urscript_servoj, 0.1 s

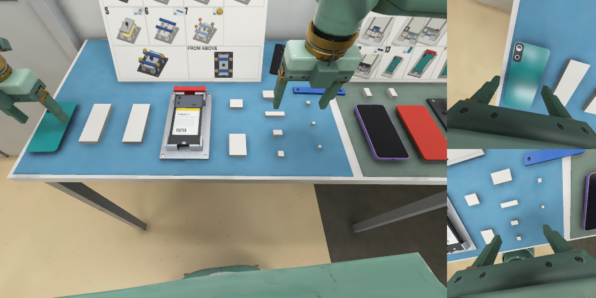R joints 112 48 -98 116 -117 105 -139, 461 -197 934, -1 0 -100, -11 -99 0, 86. L joints 116 58 -118 88 124 -88 49, 541 391 865, 0 0 -100, -8 -100 0, 86. Torso joints 240. Base. Camera 176 -7 1258, 51 -5 -86, -11 -99 0
servoj([1.9598, 0.8295, -1.7034, 2.0175, -2.0368, 1.8345, -2.4332]) # right
rq_move(55) # right
servoj([2.0201, 1.0138, -2.0565, 1.5400, 2.1636, -1.5419, 0.8478]) # left
rq_move(55) # left
set_torso([0.240])
set_base([0.000, 0.000, 0.0000])

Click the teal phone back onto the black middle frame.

servoj([1.9925, 1.0033, -2.0553, 1.5411, 2.1400, -1.5106, 0.8500]) # left
set_base([0.000, 0.000, 0.0002])
